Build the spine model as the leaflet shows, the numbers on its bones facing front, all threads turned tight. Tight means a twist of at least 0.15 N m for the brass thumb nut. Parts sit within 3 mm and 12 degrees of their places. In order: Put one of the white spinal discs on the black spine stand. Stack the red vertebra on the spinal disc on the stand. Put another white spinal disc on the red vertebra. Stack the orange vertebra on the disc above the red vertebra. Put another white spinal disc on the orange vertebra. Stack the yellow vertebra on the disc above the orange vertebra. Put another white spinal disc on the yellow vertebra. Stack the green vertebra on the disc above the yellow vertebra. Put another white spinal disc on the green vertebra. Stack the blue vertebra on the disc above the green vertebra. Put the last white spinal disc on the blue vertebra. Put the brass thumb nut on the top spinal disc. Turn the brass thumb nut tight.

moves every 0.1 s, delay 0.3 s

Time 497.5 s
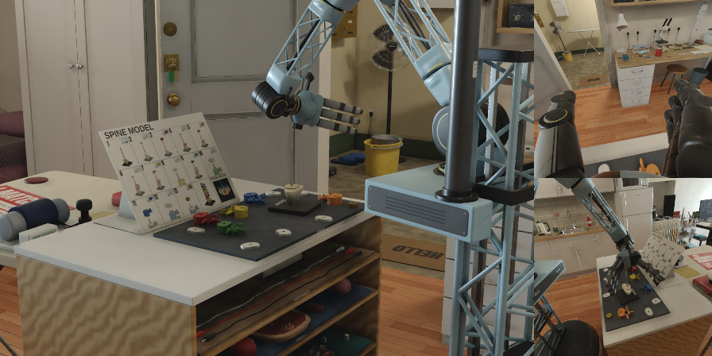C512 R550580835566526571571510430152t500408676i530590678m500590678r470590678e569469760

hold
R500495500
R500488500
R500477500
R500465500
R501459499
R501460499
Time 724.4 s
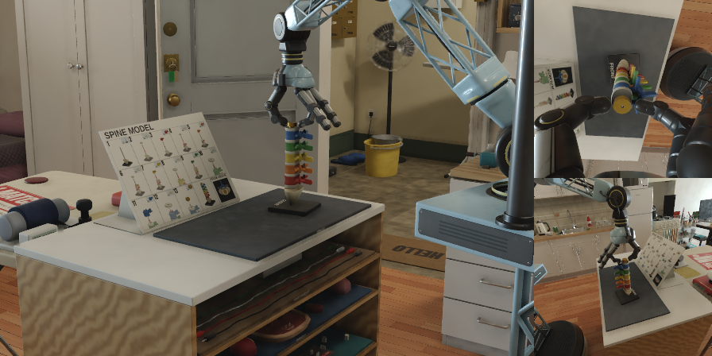C512 R520582797502600499592498462036t500470658i530624657m500528660r470625657e571475702

R500500500500455500500
R500499500500455500500
R500500500500456500500
R500500500500457500500
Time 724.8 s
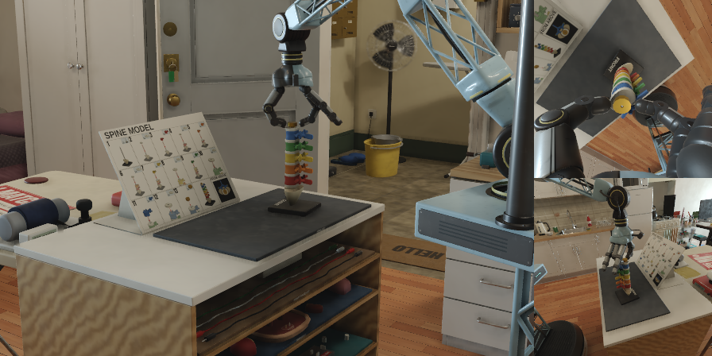C512 R520582797502600501592498538036t500470658i530624657m500528660r470625657e577472706

R500499500500457501500
R500499500500456500500
R501500500500457500500
R500500500500457500500
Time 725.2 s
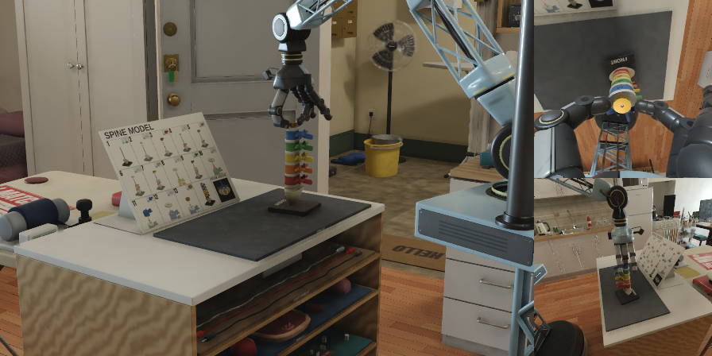C512 R519582797501600502555498583036t500470658i530624657m500528660r470625657e583470709

R500500500500457500500
R500500500499457500500
R500500500499457500500e508499507
R500500501500457500500
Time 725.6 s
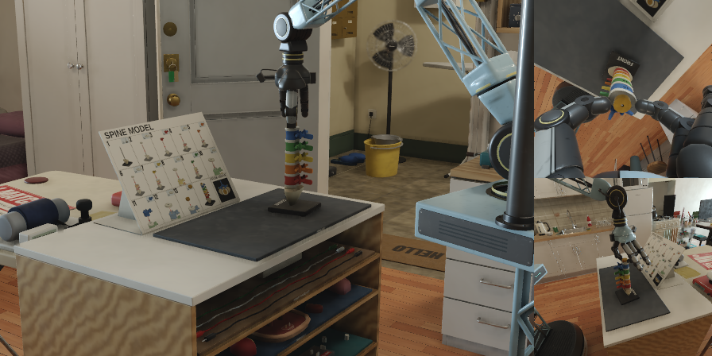C512 R519582797500600502483498599036t500470658i530624657m500528660r470625657e588469713

R500500500500457500500
R500500500500457500500
R501500500500457500500
R500500499500457500500
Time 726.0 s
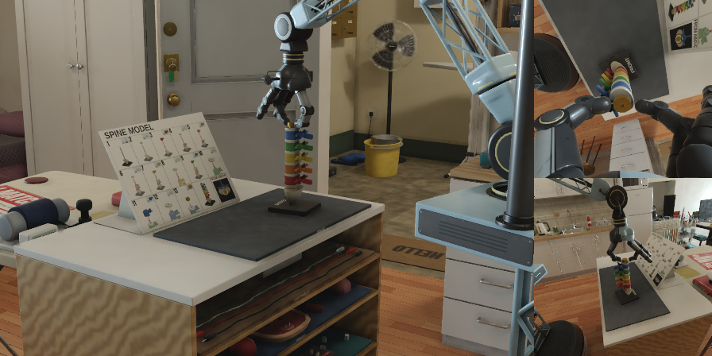C512 R519582797499600501432498573036t500470658i530624657m500528660r470625657e592468717

R500500499500457500500
R501500500500457500500
R500499500499457500500
R500500500500456500500
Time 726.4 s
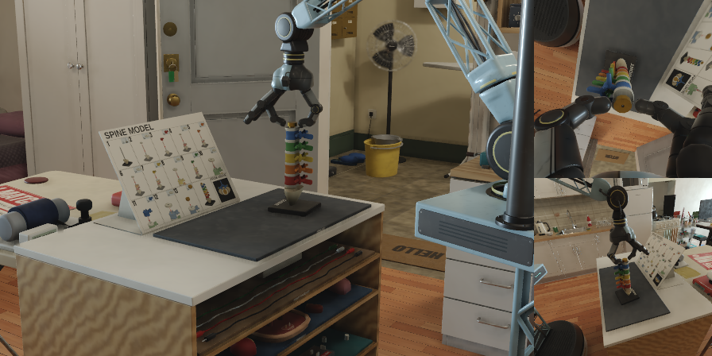C512 R519582797498600500400498507036t500470658i530624657m500528660r470625657e596468721

R500500500500456500500t500501500
R500500500500457500500t500504500m500496500
R500500501500457500500t500502499i500500501m500497499r500499501
R500501500500470500500t500499500i500501500m500500501r500500499
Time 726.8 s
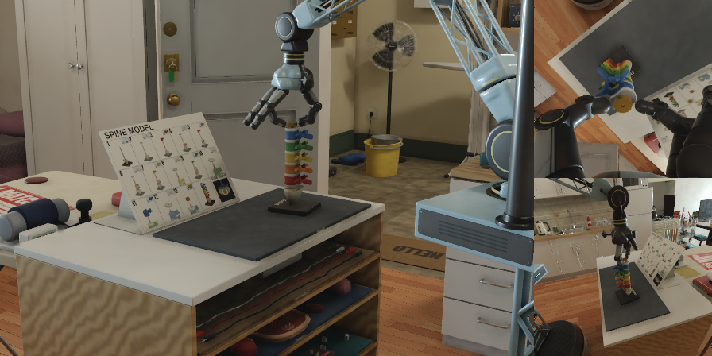C512 R519582797498600499418498443035t500470658i530624657m500528660r470625657e600469726

R500500500500488500500t500502500m500498500r500500499
R500500499t500504500m500496500r500501499
Rm500495500
Rt500504500m500495500
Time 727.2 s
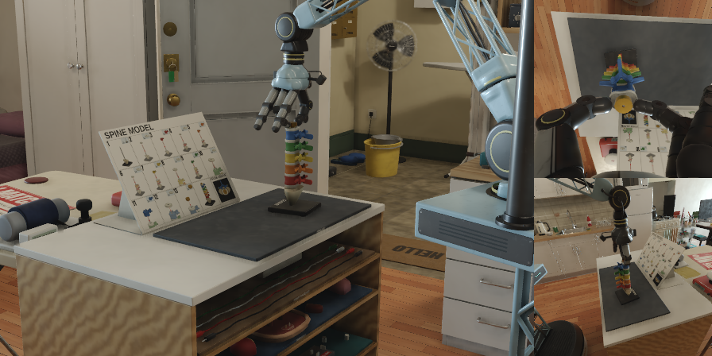C512 R519582797499600499443498418032t500471658i530625657m500527660r470624657e603469729

Rt500500499m500498499r500499501
Rt500504498i500499501m500492496r500494505
Rt500508496i500495504m500486493r500493506
Rt500509495i500491507m500484492r500493506
Rt500511495i500491507m500483492r500492506
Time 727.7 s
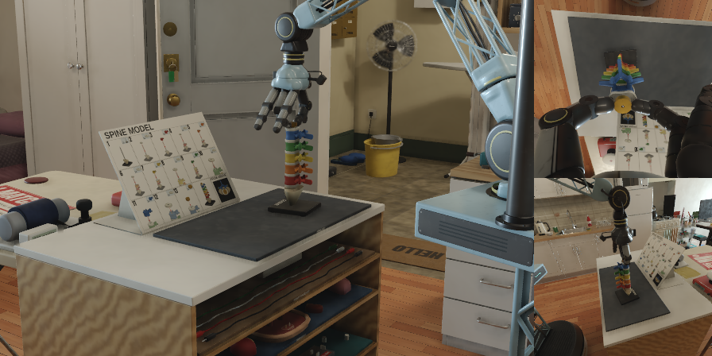C512 R519582797499600499443498418024t500475658i530623658m500522660r470625657e603469729

Ri500492506r500492506
Ri500492505r500492506
Ri500492505r500492505
Ri500492505m500483492r500492505
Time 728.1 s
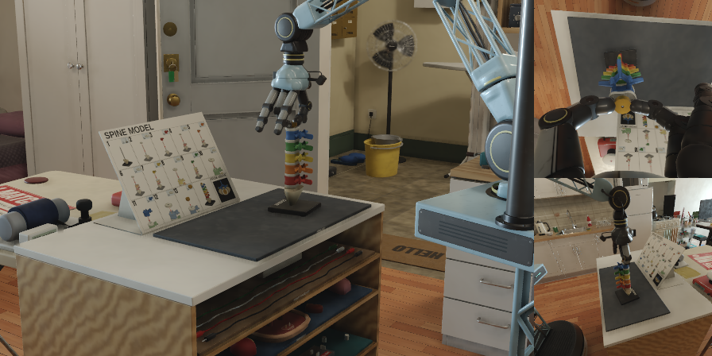C512 R519582797499600499443498418020t500477657i530614665m500520659r470616664e602469729

Ri500492505r500492505
Ri500493504r500492505
Rr500492504
hold
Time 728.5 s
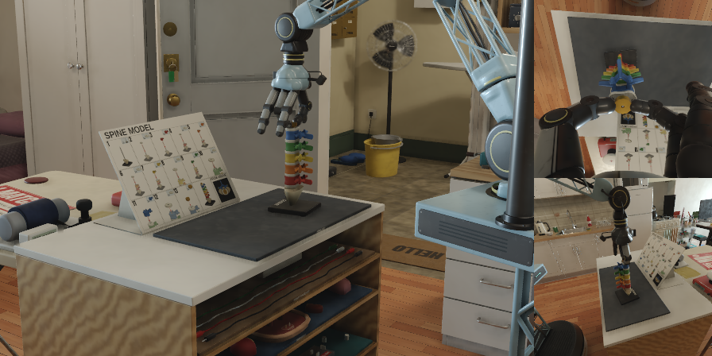C512 R519582797499600499443498418020t500477657i530605671m500520659r470606671e602469729

Ri500498501
Ri500498501r500497501
hold
hold
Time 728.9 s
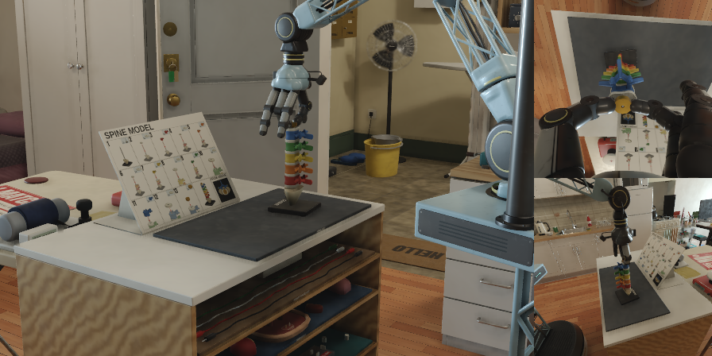C512 R519582797499600499443498418020t500477657i530599675m500520659r470597675e602469729

R500499500500513500500
R500499500500528500500
R500499499500537500500
R500499500500542500500
R499499500500544500500
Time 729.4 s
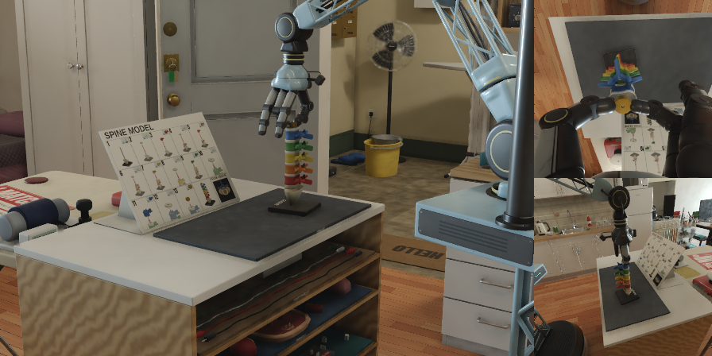C512 R519582797499600499427498431020t500477657i530598675m500520659r470595676e601469727

R499499500500544500500
R499499500500543500500
R500499501500543500500
R500499501500543500500
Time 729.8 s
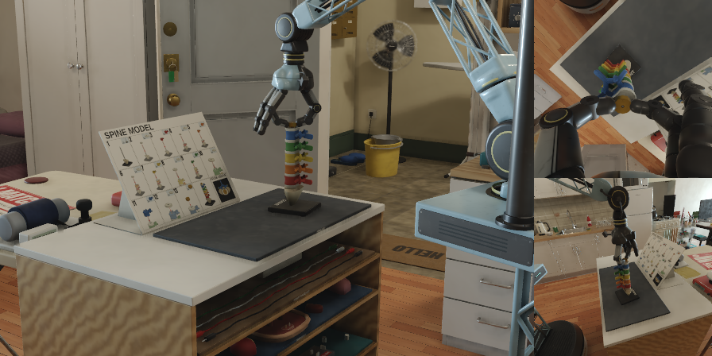C512 R519582797498600500400498490020t500477657i530598675m500520659r470595676e598468723

R500499501500543500500
R500499501500543500500
R500499501500543500500
R500499501500542500500
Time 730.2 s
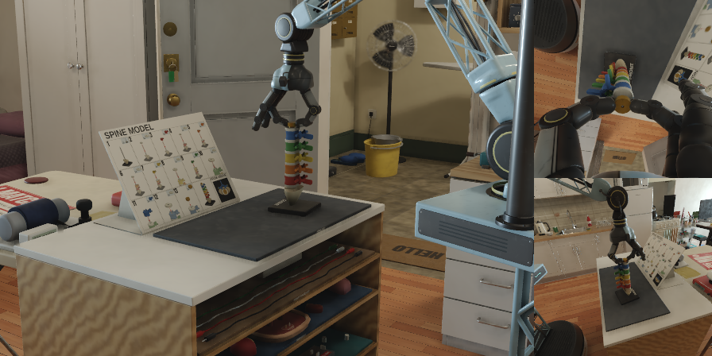C512 R519582797499600501420498560020t500477657i530598675m500520659r470595676e594468719

R500499501500543500500
R500499501500543500500e486502489
R500499501500543500500
R500499501500543500500
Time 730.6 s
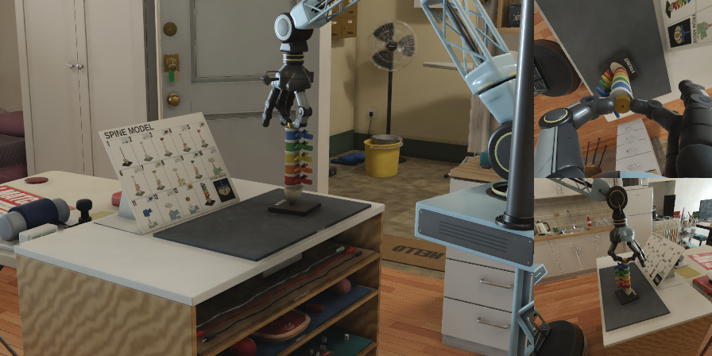C512 R519582797499600501465498594020t500477657i530598675m500520659r470595676e590469715

R501499501500536500500
R501499501500519500500
hold
hold
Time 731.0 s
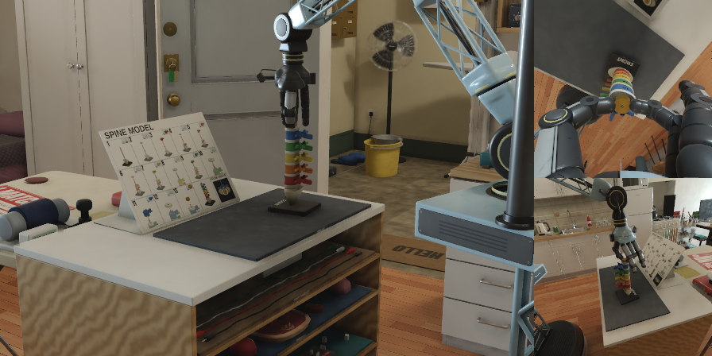C512 R519582797500600502525498597020t500476657i530598675m500519659r470595676e585469711

R501499501500508499500
R501499501500516500500
R500499500500522500500
R501499500500526500500
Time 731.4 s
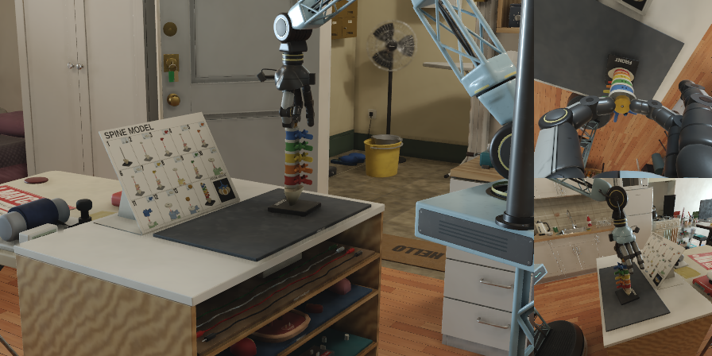C512 R519582797501600502534498594020t500476657i530598675m500519659r470595676e584470710

R501499500500526500500
R501499500500523500500
R501499500499514500500
hold
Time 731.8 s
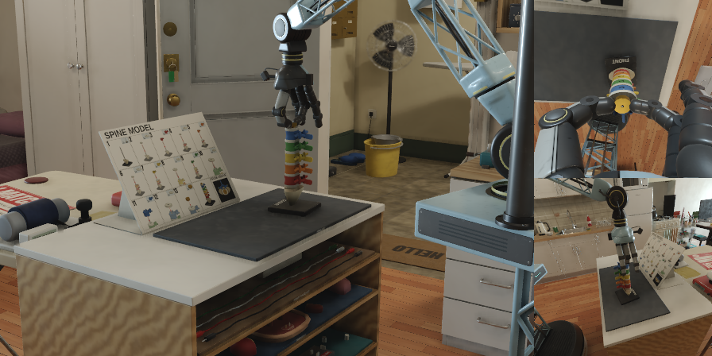C512 R519582797501600502568498574020t500476657i530598675m500520659r470595676e581470708

R501499501500502500500
hold
hold
R501499500500500500500t500508496i500499500m500488494
